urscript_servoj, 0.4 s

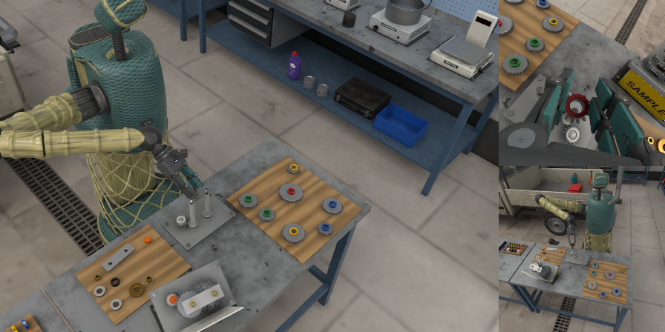R joints 130 50 63 128 -108 -52 66, 699 -101 239, 65 28 -70, 39 -92 -1, 32. Torso joints 574. Base. Camera 1598 -659 1455, -51 47 -72, 64 77 5
servoj([2.2671, 0.8723, 1.0948, 2.2419, -1.8922, -0.9135, 1.1461])
rq_move(182)
set_torso([0.574])
set_base([0.000, 0.000, 0.0000])

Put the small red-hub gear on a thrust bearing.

servoj([2.2624, 0.8817, 1.0921, 2.2468, -1.8946, -0.9195, 1.1350])
rq_move(209)
set_base([0.000, 0.000, -0.0005])
